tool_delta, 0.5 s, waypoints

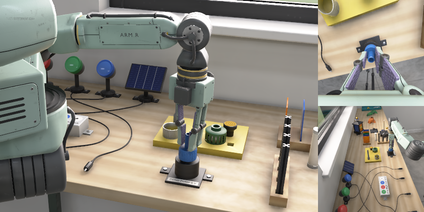R 77 480 924, 0 100 0, 84 1 -54, 22. Base. Camera 576, 1 40 92, 100 -2 0

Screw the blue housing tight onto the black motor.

R499500500499500374500 B500500500
